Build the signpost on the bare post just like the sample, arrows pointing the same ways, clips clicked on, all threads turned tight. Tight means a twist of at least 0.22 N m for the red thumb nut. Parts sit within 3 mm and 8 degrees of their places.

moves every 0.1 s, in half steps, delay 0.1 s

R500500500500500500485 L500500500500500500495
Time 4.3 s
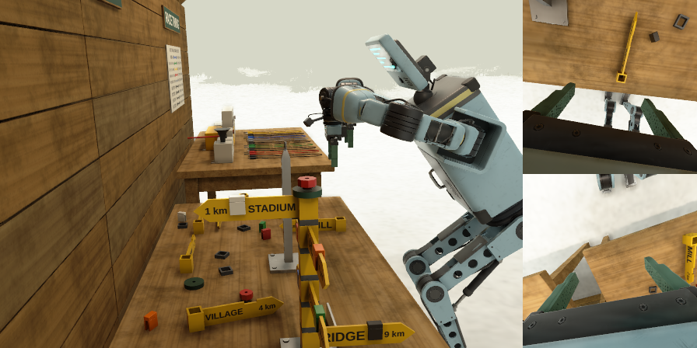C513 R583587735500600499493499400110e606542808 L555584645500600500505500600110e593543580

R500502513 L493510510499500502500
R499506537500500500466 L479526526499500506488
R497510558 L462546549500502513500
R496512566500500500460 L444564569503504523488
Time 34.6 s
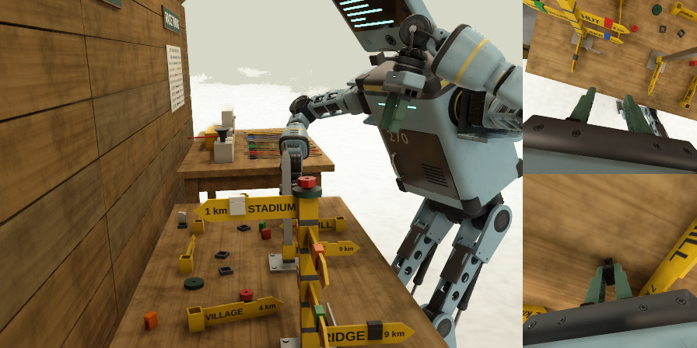C513 R523646681500600501561500420015e540550743 L569539520471596497487500599047e640527486

R502454496
R510436478499506502500
R518432456498514504500
R526442424497520505500e467500467
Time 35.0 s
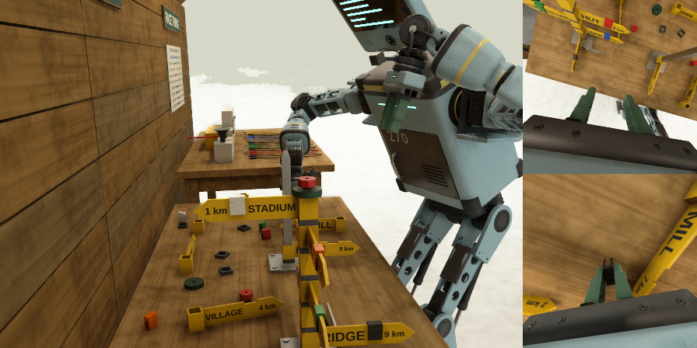C513 R524636678499600500558501419015e540547744 L569539520471596497487500599047e640527486

R533460399496522505500e444516435
R534474383497526505500e432530414
R531484380497528505500e433538397
R527490378497528507500e439540384 L500498500
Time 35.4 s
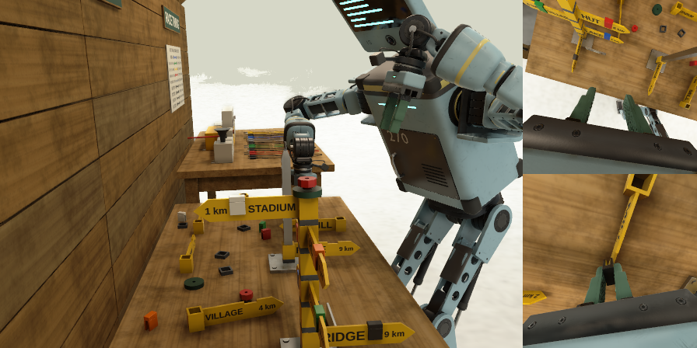C513 R531628656495600499543501410015e527552727 L569539520471596496487500599047e640527486

R525492377495528506500e450538374
R523496378497528507500
R519496377497528507500
R519498377497526507500
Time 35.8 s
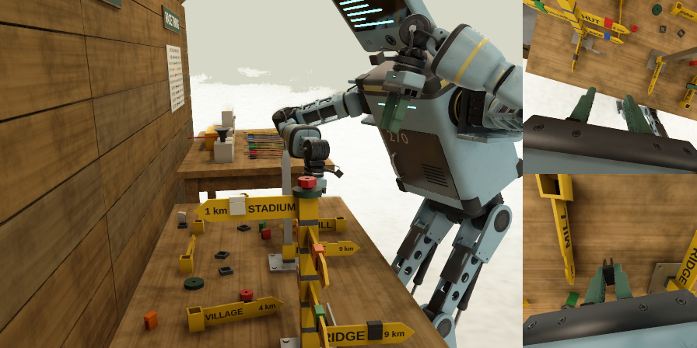C513 R535627632490599498526501403015e519558706 L569539520471596496487500599047e640527486

R521496378497524507500e496524364
R523498383499518506500e506516371
R522498394500514504500e516514384
R518500418498510504500e517510415
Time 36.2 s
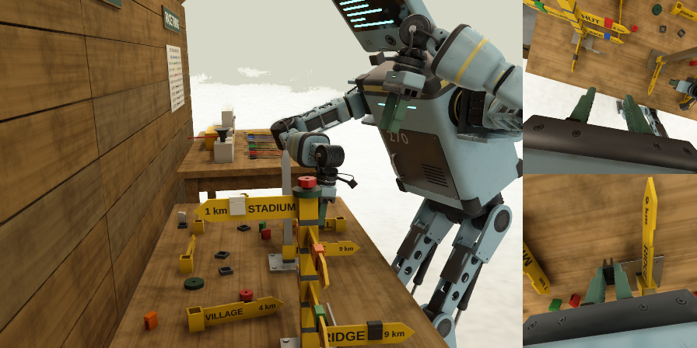C513 R539626606484599500509501400015e518564677 L569539520471596496487500599047e640527486

R513502449
R505500474
hold
hold
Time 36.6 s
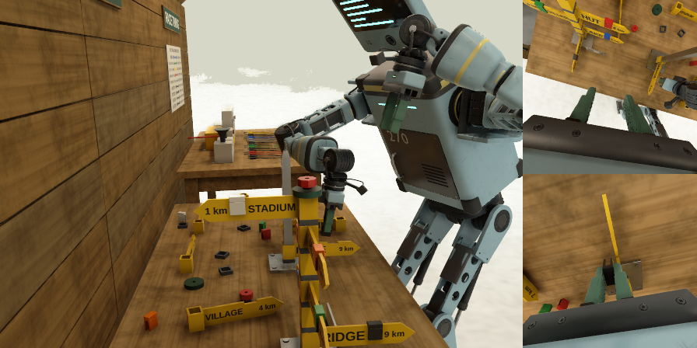C513 R542626593483598500504500400015e521566664 L569539520471596497487500599047e640527486

hold
R505502494499500502500
R508504486500500504500
R510506483501500507500
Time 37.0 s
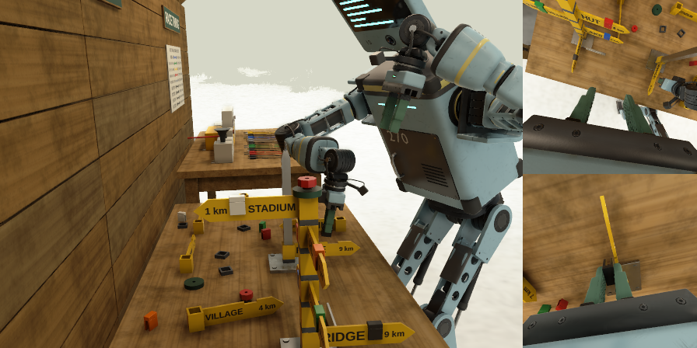C513 R543627592481598499504500400015e522566662 L569539520471596497487500599047e640527486

R508508486499500506500
R506510492
R502514496
R501522498
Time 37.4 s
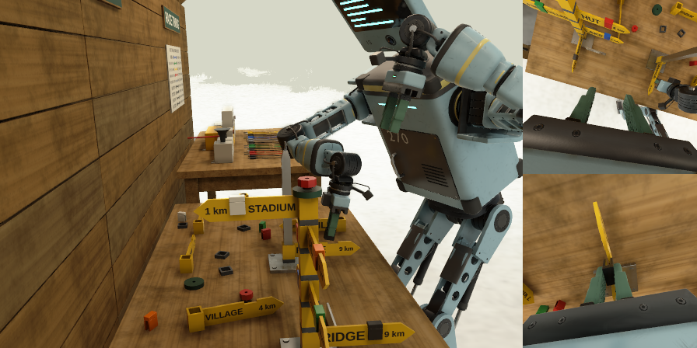C513 R544629590479598499504500400015e523568659 L569539520471596497487500599047e640527486

R500530500
R502530501
R502528501
R500522500
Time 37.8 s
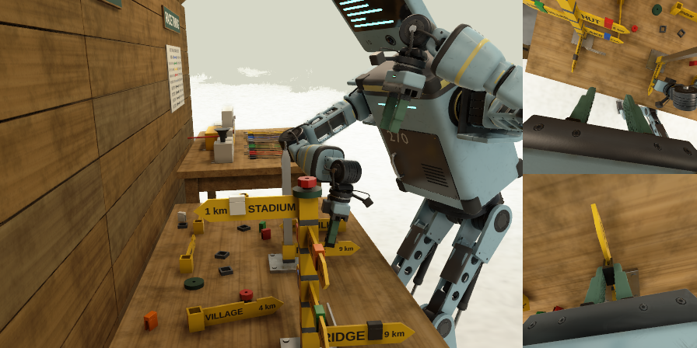C513 R544635590479598499504500400015e524570660 L569539520471596497487500599047e640527486

R500516500e502500496
hold
hold
hold
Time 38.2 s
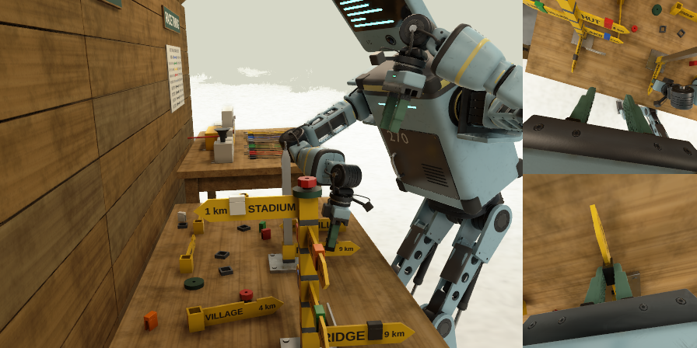C513 R544637590478598499504500400015e525571659 L569539520471596497487500599047e640527486

R504502500501502503500
R506500501
R511500501500500500500
R508500502500498496500
R506500501500500487500
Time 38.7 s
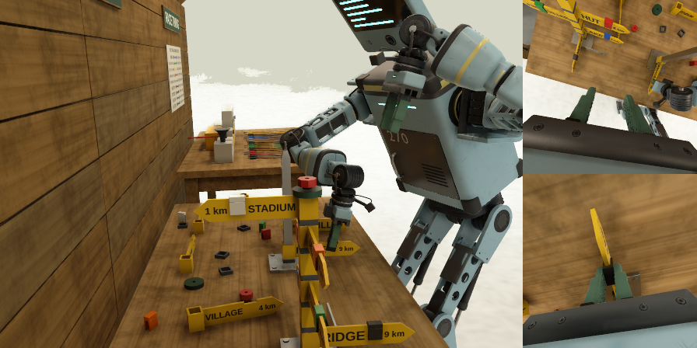C513 R546637590477597500504500400015e525571659 L569539520471596497487500599047e640527486

R506502501501500478500
R506504501502500477500
R504504500500500480500
R502510501
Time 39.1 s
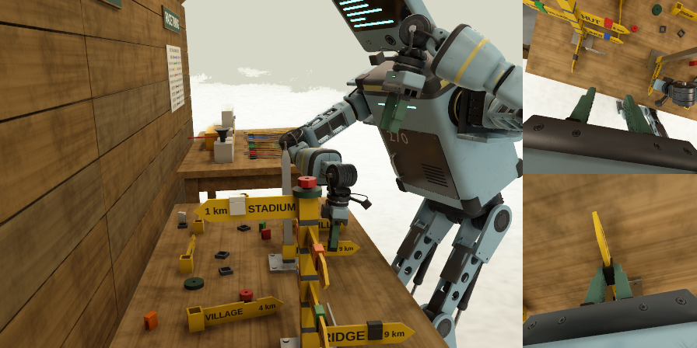C513 R546638590491600500504500400015e525572662 L569539520471596497487500599047e640527486

R500516500501500498500
R500522500
R499528502
R499534502
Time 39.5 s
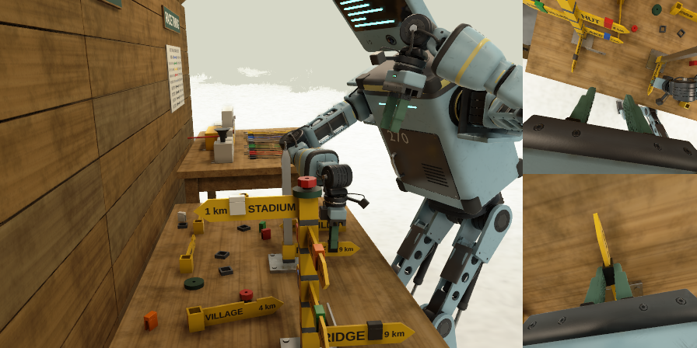C513 R546638590494600500504500400015e525573662 L570539520471596496487500599047e640527486

R499536502
R499536502
hold
R501524503
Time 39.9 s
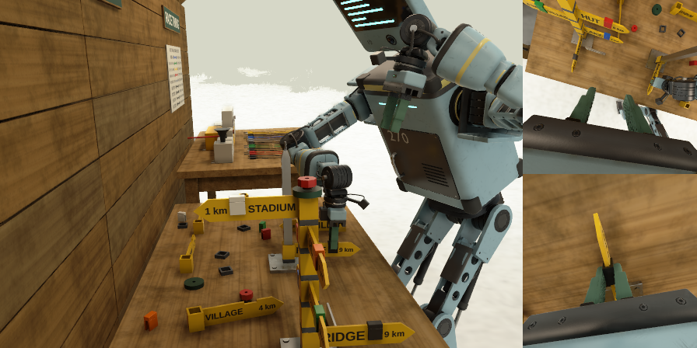C513 R546639590494600500504500400015e525573662 L570539520471596496487500599047e640527486

R501514503
R501502503
R501494503e496490498
R502488501
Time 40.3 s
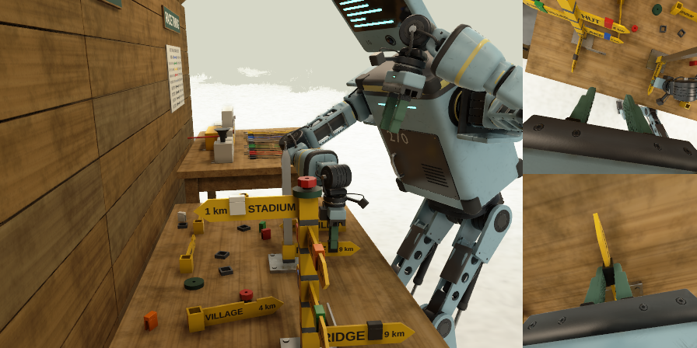C513 R546638590495600500504500400015e525573662 L569539520471596497487500599047e640527486

R500484500
R498488499
hold
R500496500
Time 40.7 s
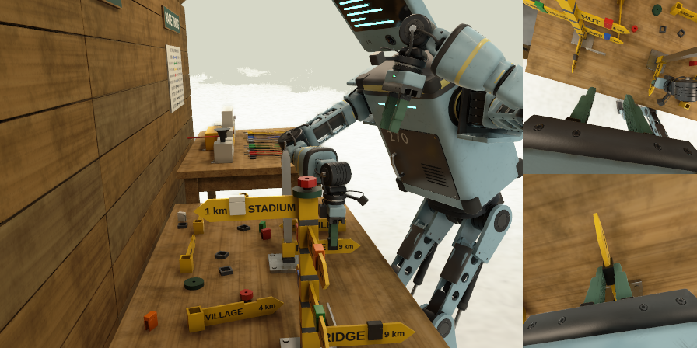C513 R546636590495600500504500400015e524571662 L569539520471596497487500599047e640527486

R503498499
R504498500
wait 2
R502498501501500498500
R500498500501500494500
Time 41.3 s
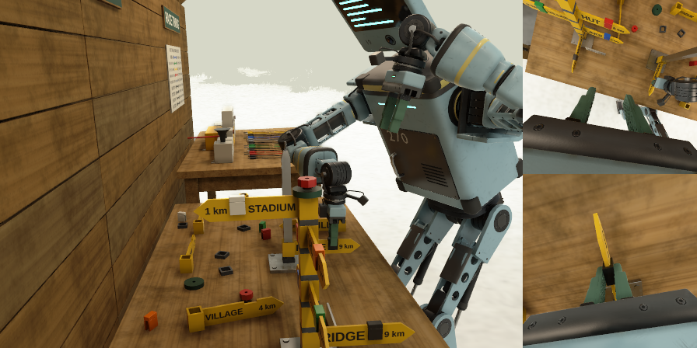C513 R546636590495600500504500400015e524571662 L569539520471596497487500599047e640527486

R500504500
R500508500499500497513
hold
R500502500
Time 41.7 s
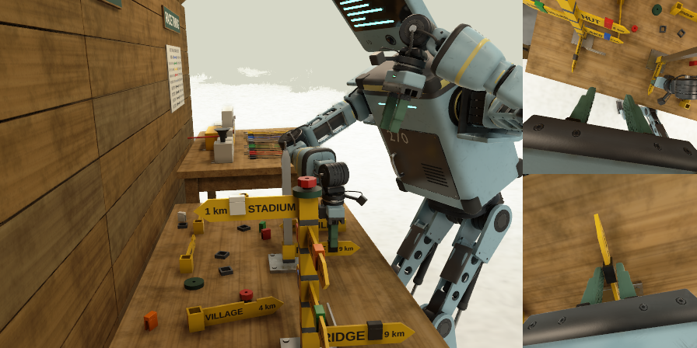C513 R546637590499600500504500400028e524572663 L569539520471596497487500599047e640527486

hold
R500498500
R500478500
R499454502
R490436508501494503500
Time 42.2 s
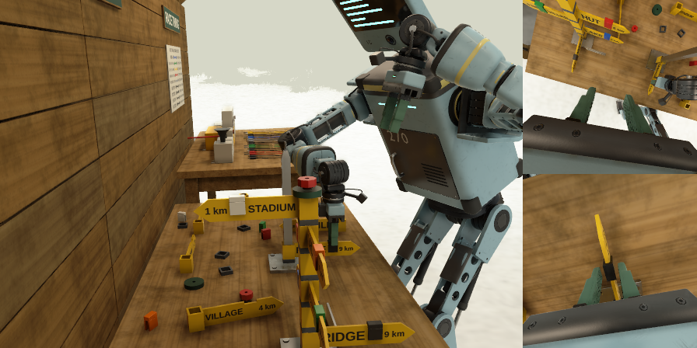C513 R546632590498600500504500400028e523570663 L569539520471596497487500599047e640527486

R476434520501486507504
R440460540499474513500e469456548
R407492563497460516512e469460582
R389512570493452519500e476468601
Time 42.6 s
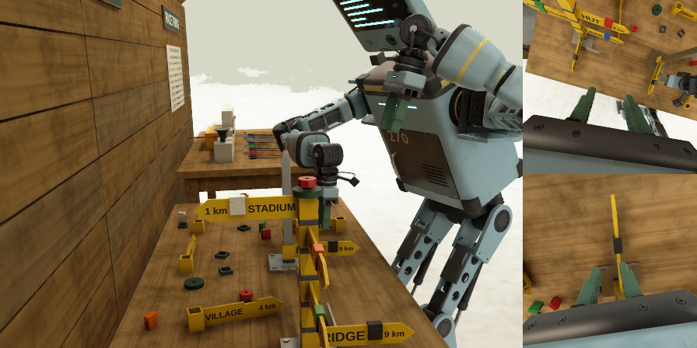C513 R534623598490599498523500403040e518562673 L569539520471596497487500599047e640527486

R384518566492448523507e487474606
R382520556488444525500e495478606
R377516547483438527508e504478605
R375514533478438525500e509482595
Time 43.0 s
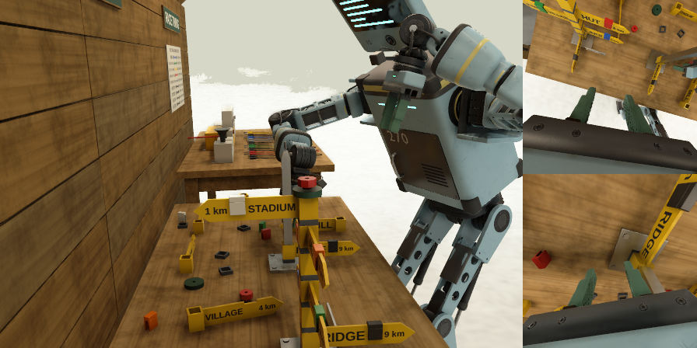C513 R509627611477595482561500421055e516557696 L569539520471596497487500599047e640527486

R372510520474438523503e511484576
R376512507476446520500e509490544
R380512498477454516500e501490512
R392514495482466511500e495496487
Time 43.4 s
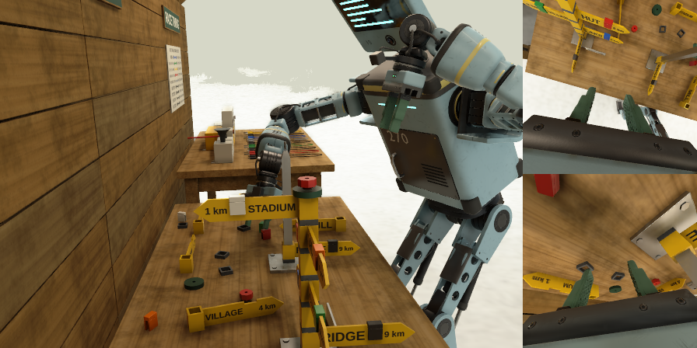C513 R482630614476586456587499451058e518554706 L569539520471596497487500599047e640527486

R404514493486478507500e495508473
R419512494489484506500e496520470
R438512496492488503500e500524471
R461510498
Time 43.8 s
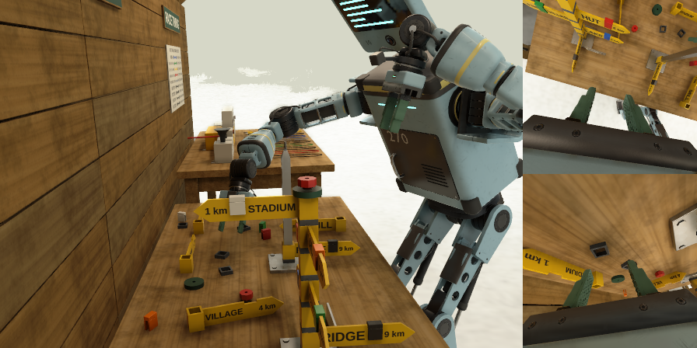C513 R465632614478582446593500462058e517555702 L569539520471596497487500599047e640527486

R484504497497498501500
hold
hold
hold
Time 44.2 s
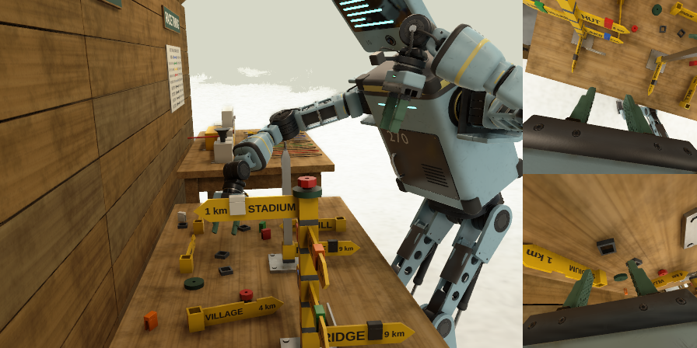C513 R462633614479581445593499464058e517558699 L569539520471596497487500599047e640527486

R498522495502500501496
R496544489502500501492
R495556487
R493554486
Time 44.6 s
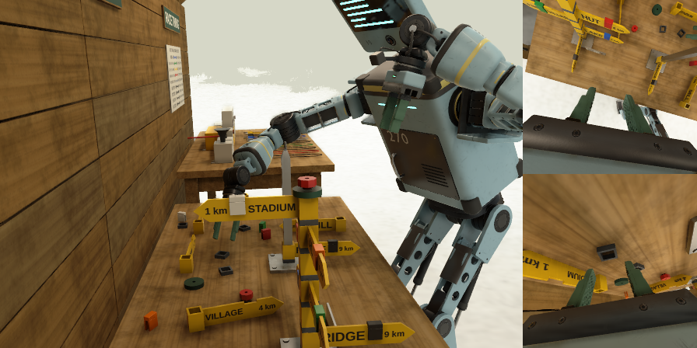C513 R461641612479581445593500464050e518563694 L569539520471596497487500599047e640527486

R494546489
R496536489
R496520494
R499510497
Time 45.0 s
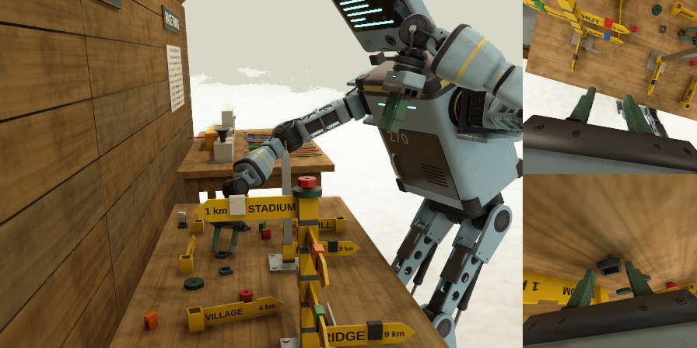C513 R460649610479581446593500464050e520569688 L569539520471596497487500599047e640527486

hold
hold
R500500500500500500479
hold
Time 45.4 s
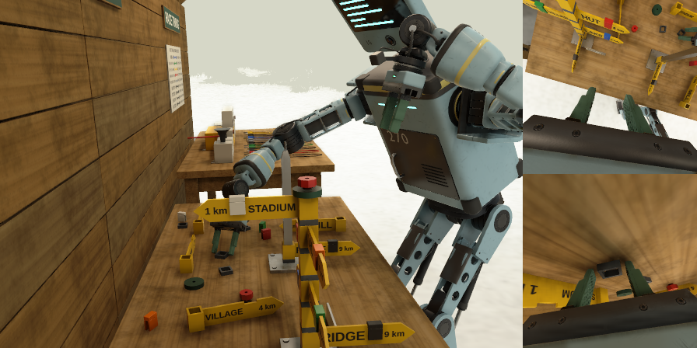C513 R460649610479581445593500464046e520569688 L569539520471596497487500599047e640527486

hold
hold
hold
R500500500500500500493
R500500500500500500504
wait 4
R501478503
R504450506e487460529
